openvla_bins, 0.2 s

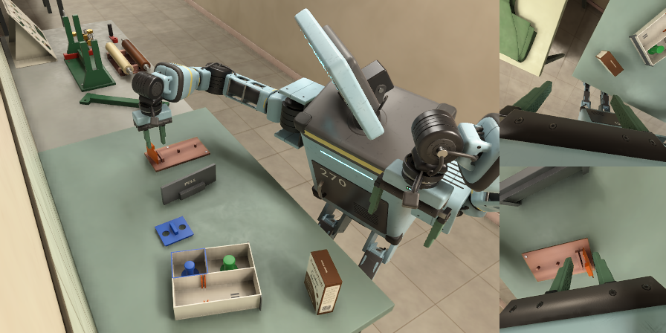R -309 -80 1319, -4 77 64, -86 30 -41, 38. L 297 112 791, -4 77 64, -72 -46 51, 110. Base. Camera 1843, 4 -77 -64

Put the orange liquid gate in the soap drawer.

114 119 149 128 115 116 87 128 128 128 128 128 128 255 128 128 128
